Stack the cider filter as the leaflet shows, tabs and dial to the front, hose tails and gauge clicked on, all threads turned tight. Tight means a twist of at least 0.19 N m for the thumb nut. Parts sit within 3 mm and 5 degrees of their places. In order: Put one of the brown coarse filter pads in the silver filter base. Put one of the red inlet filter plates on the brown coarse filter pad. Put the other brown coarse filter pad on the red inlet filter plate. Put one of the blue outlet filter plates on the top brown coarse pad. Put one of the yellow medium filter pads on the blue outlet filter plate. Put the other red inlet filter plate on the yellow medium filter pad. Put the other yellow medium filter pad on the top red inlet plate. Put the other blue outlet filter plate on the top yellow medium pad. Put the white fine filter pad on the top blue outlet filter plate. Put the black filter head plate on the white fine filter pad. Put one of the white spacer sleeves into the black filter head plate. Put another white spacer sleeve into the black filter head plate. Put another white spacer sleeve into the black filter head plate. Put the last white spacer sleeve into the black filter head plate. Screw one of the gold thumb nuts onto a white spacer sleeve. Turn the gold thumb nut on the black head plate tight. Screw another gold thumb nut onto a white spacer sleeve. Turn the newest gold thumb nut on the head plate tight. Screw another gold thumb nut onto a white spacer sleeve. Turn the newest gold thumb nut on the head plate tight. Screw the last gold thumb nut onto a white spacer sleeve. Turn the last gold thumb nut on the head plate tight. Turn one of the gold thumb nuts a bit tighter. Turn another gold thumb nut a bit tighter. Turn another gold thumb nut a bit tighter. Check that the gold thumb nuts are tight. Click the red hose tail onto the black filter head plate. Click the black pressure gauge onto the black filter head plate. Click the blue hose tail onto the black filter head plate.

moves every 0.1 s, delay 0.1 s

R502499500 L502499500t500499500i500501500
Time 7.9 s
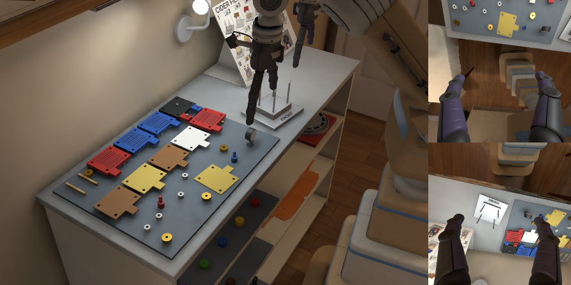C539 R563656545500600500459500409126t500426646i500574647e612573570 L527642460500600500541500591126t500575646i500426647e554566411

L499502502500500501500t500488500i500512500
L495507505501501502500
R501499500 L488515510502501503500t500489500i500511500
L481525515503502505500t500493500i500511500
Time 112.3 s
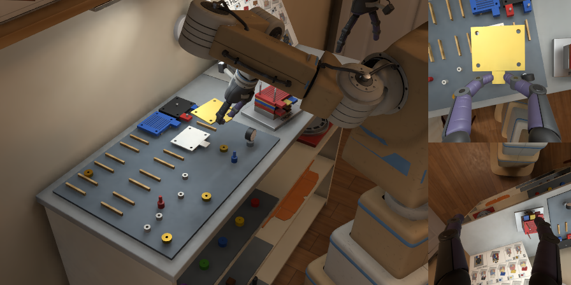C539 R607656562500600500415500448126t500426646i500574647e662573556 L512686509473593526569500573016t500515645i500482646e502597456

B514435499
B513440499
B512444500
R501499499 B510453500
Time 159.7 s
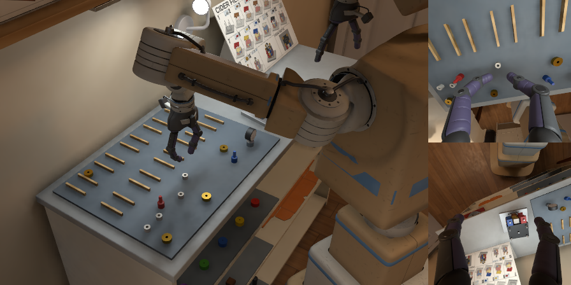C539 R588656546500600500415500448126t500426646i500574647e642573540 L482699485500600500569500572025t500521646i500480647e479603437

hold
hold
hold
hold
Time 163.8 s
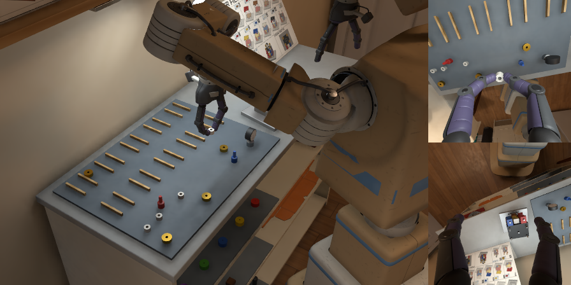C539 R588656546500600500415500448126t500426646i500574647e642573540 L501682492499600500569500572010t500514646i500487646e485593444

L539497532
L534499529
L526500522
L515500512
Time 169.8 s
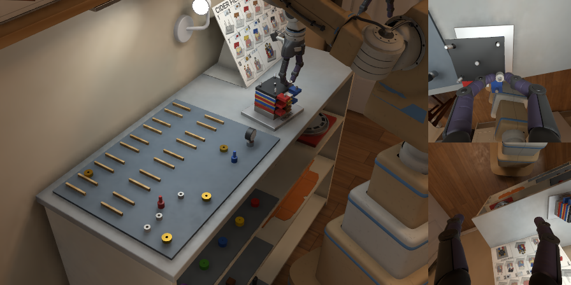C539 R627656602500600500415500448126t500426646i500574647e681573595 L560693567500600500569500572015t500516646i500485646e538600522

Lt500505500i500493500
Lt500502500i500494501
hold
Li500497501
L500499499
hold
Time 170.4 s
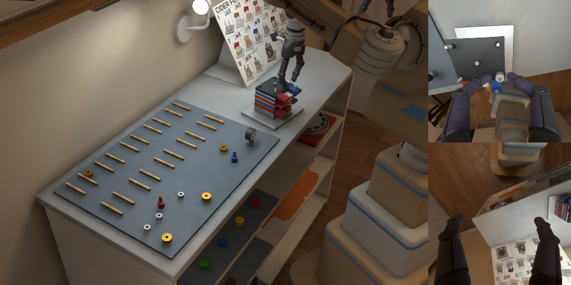C539 R627656602500600500415500448126t500426646i500574647e681573595 L560693567500600500569500572027t500522646i500478646e538600522

hold
L501491499
L499482497
L492476486i500501500
L484476472i500502500
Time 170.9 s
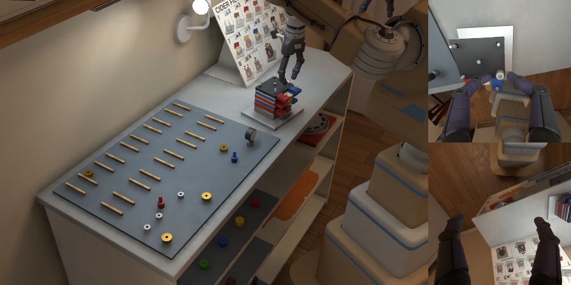C539 R627656602500600500415500448126t500426646i500574647e681573595 L559689567500600500569500572028t500522646i500477647e538598521

L477483461
L471491455
L469498454
L467503455
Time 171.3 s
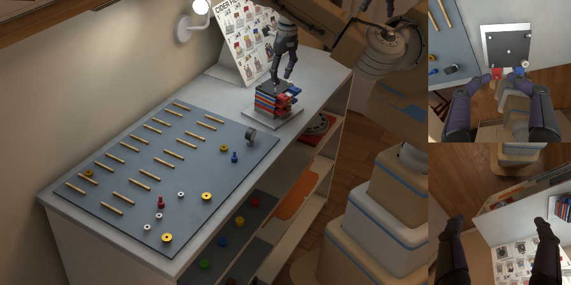C539 R627656601500600500415500448126t500426646i500574647e681573595 L550682552500600501569499572027t500522646i500478647e528594506

L466512460e481510461
L466521465e485515467
L467528471e488518473
L470530477
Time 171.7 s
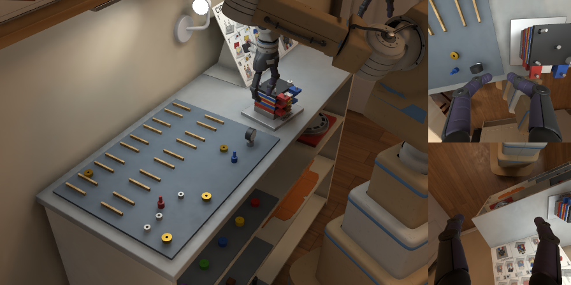C539 R627656601500600500415500448126t500426646i500574647e681573595 L535688534500600501569499572026t500522646i500479647e518598487

L477524483
L486515489
L493506494
hold
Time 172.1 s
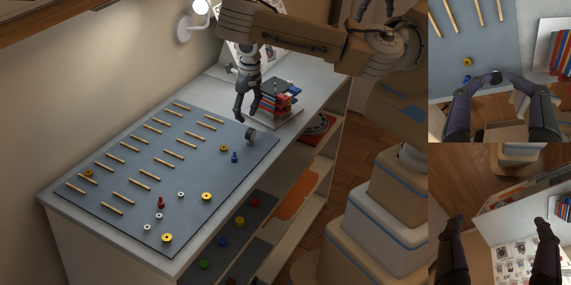C539 R627656601500600500415500448126t500426646i500574647e681573595 L524699527501600500569499572026t500522646i500479647e515605479

hold
hold
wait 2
L503498501
hold
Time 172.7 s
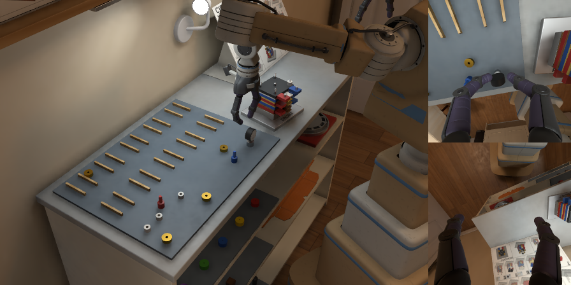C539 R627656601500600500415500448126t500426646i500574647e681573595 L523699526500600500569500572026t500522646i500479647e515605479

hold
hold
B499502500
B497507500
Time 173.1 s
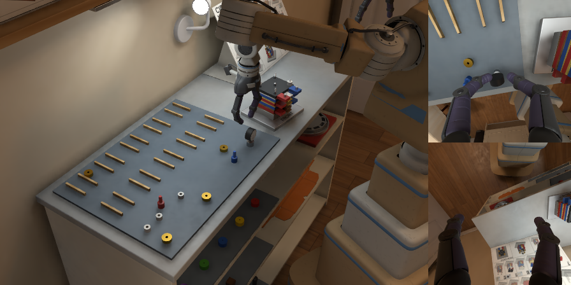C539 R627656601500600500415500448126t500426646i500574647e681573595 L524699526500600500569500572026t500522646i500479647e515605479

B494515500
B490524500
B486531500
B484537501
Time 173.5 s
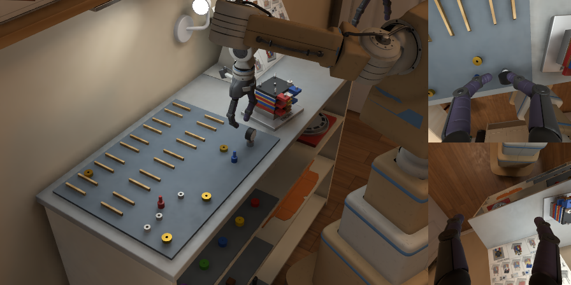C539 R622656595500600500415500448126t500426646i500574647e677573590 L519699520500600500569500572026t500522646i500479647e511605473

B481543501
B479548501
B478550501
B478551501
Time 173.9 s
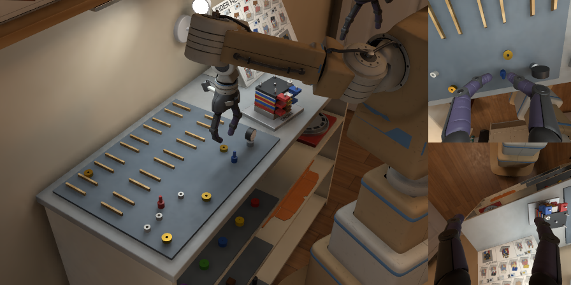C539 R610656577500600500415500447126t500426646i500574647e666573573 L507699502500600500569500573026t500522646i500479647e500605457

B477552501
B478550501
B479548500
B481545500
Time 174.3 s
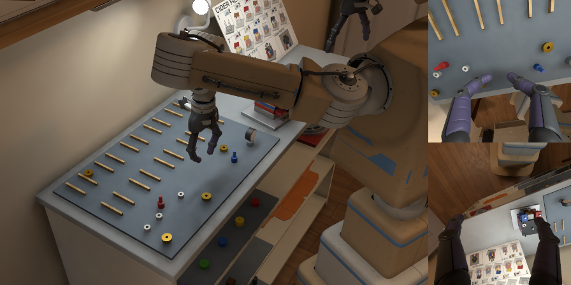C539 R596656557500600500415500447126t500426646i500574647e652573553 L493699481500600500569500573026t500522646i500479647e486605437

B483540501
B486533501
B489526500
B492518500
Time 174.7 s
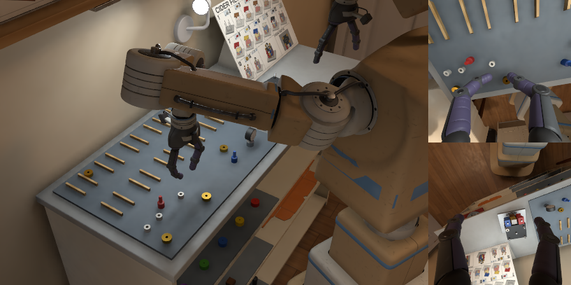C539 R585656542500600500415500447126t500426646i500574647e641573538 L482699467500600500568500573026t500522646i500479647e475605421

B496510500
hold
hold
hold
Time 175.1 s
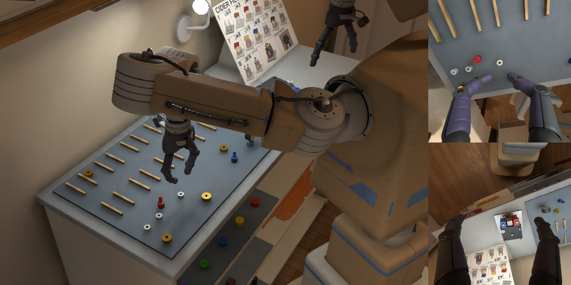C539 R583656540500600500415500447126t500426646i500574647e638573534 L480699464500600500568500573026t500522646i500479647e472605417

hold
hold
hold
hold
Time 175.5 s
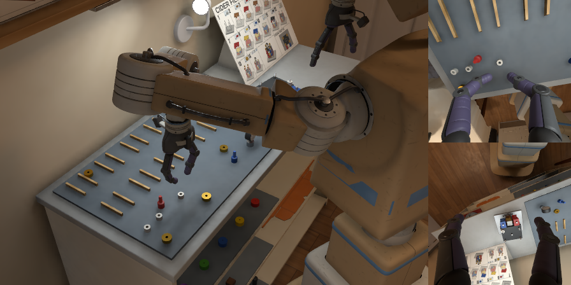C539 R583656539500600500415500447126t500426646i500574647e637573533 L480699464500600500568500573026t500522646i500479647e472605416

L501504500
L500511501
L499521502
L499530502e499521511
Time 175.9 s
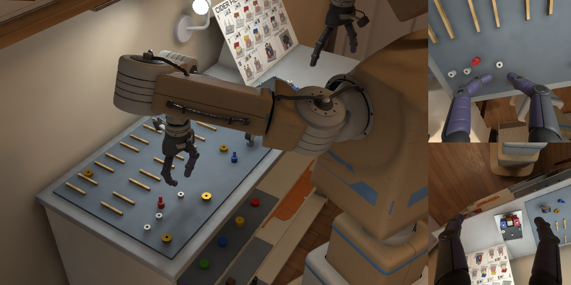C539 R583656539500600500415500447126t500426646i500574647e638573534 L480705465500600500568500573026t500522646i500479647e472608419

L500529502e500523510
L501523500
L501515499
L501508500
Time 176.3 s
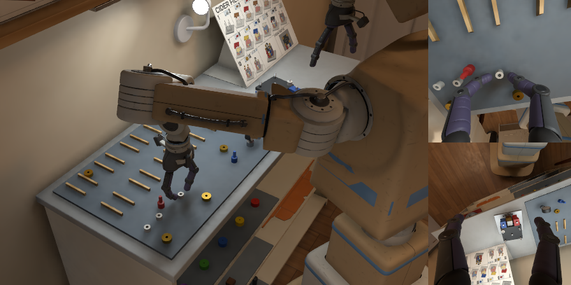C539 R583656540500600500415500447126t500426646i500574647e638573533 L479715465500600500568500573026t500522646i500479647e472615421

hold
hold
L502500500500500500500t500495500i500505500
hold
Lt500495500
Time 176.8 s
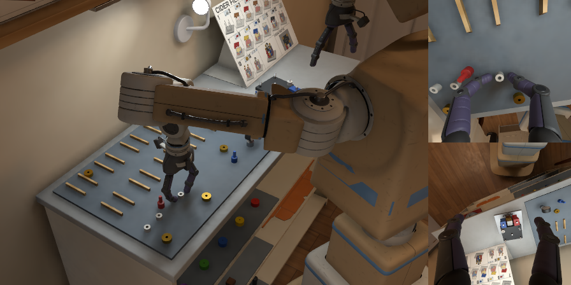C539 R583656539500600500415500447126t500426646i500574647e638573533 L479717465500600500568500573023t500519646i500479647e472616422

Lt500495500i500505500
Lt500495500i500505500
Lt500495500i500505500
Lt500495500i500505500
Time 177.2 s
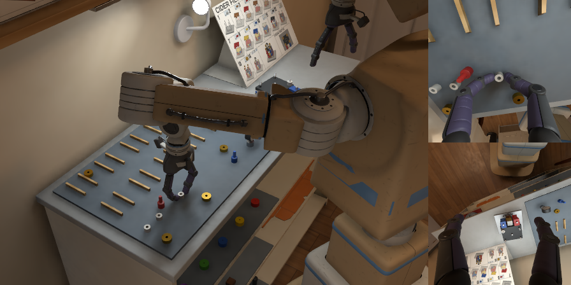C539 R583656540500600500415500447126t500426646i500574647e637573533 L479717465500600500568500573014t500514646i500484647e472616421

Lt500497499i500504499
Lt500495497i500509496
Lt500494497i500510496
Lt500493497i500511496
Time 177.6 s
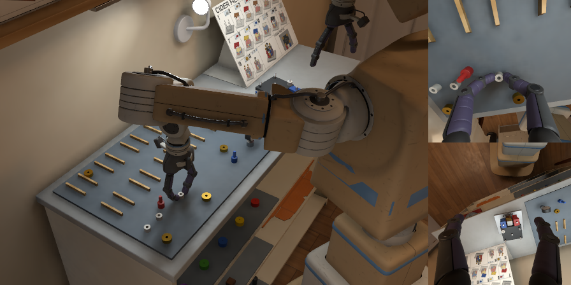C539 R583656539500600500415500447126t500426646i500574647e637573533 L479717465500600500568500573011t500513646i500485647e472616421

Li500510497
hold
hold
L501493499
L501485499
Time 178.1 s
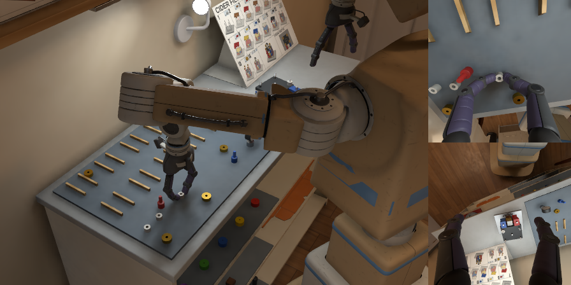C539 R583656539500600500415500447126t500426646i500574647e638573533 L479717465500600500568500573010t500513646i500486646e472615421

L502471499
L503459500
L507452504
L512450509
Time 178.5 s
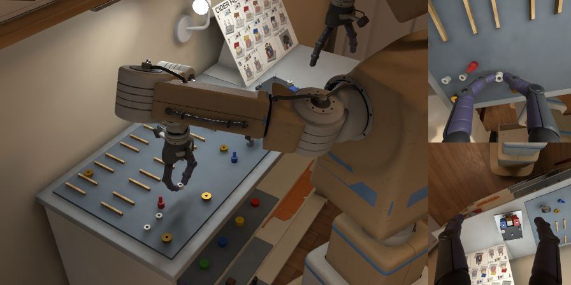C539 R583656539500600500415500447126t500426646i500574647e638573533 L479706465500600501568500573010t500513646i500486647e471610418

L521452516e509469517
L528459522e513467526
L534468529e517472535
L537478532e521477540
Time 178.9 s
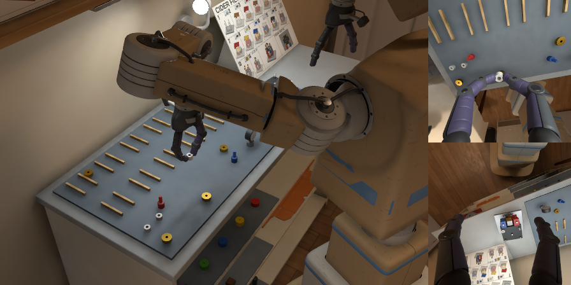C539 R583656540500600500415500447126t500426646i500574647e638573534 L489685473499600501568500573010t500513646i500486647e477595427

L536487533e522483540
L532496530
L524500523
L515499514
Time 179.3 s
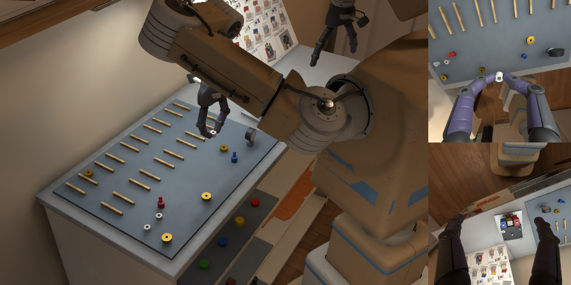C539 R583656540500600500415500447126t500426646i500574647e637573533 L502681486499600500568501573010t500513646i500486647e484591439

L507499506
hold
L501499499
hold
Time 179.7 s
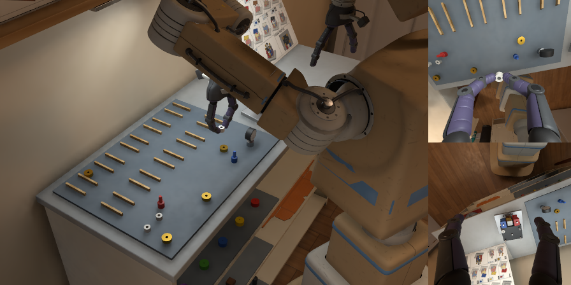C539 R583656540500600500415500447126t500426646i500574647e638573534 L505681490500600500568500573010t500513646i500486647e486591444

hold
hold
L501499498
L500499498
hold
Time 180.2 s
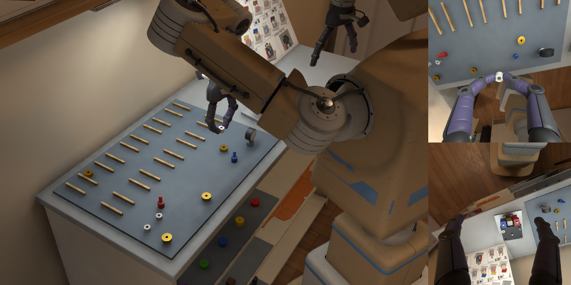C539 R583656540500600500415500447126t500426646i500574647e638573534 L505681490500600500568500573010t500513646i500486647e486591443

hold
hold
B501498500
B504490500
B508480500
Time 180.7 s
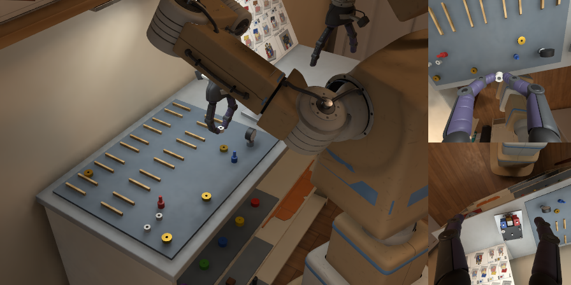C539 R584656540500600500415500447126t500426646i500574647e639573535 L505681490500600500568500573010t500513646i500486647e487591445

B513470500
B517461500
B521452500
B523447500
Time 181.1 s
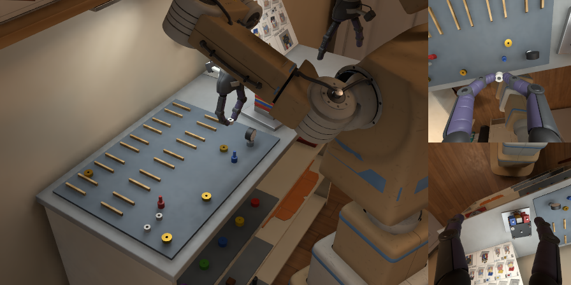C539 R591656551500600500415500447126t500426646i500574647e646573545 L513681501500600500568500573010t500513646i500486647e494591455

B525442500
L501498498 B525440500
B525440500
B525443500
